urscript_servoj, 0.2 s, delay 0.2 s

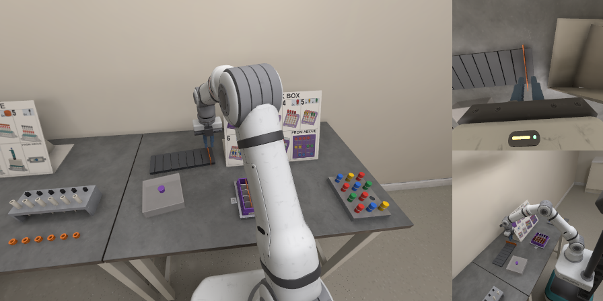R joints -13 36 86 0 58 8, 642 135 885, -1 0 -100, 9 -100 0, 14. Torso joints 402. Base. Camera 7 140 1439, 72 -9 -68, -12 -99 0
servoj([-0.2279, 0.6286, 1.5020, -0.0027, 1.0206, 0.1378])
rq_move(222)
set_torso([0.402])
set_base([0.000, 0.000, 0.0000])

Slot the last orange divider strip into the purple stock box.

servoj([-0.2288, 0.6675, 1.4776, 0.0066, 1.0040, 0.1162])
